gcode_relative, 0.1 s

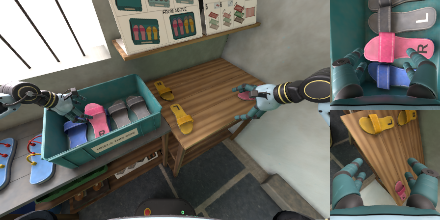R 465 -296 234, 49 31 -82, 86 1 52, 94, tips 18 -55 131, 19 56 131, -19 55 131, -19 -55 131. L 506 383 145, 41 -26 -87, -84 -48 -26, 89, tips 19 53 131, 19 -52 131, -19 -52 131, -19 52 131. Base. Head 0 50. Camera 130 1 596, 64 0 -77, 0 -100 0

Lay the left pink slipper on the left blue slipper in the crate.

T1 G91 G1 X0.0 Y0.0 Z0.0 A0.0 B0.0 C0.0 S95.1
T2 G91 G1 X-2.9 Y-10.3 Z14.0 A4.3 B-0.6 C1.0 S90.0
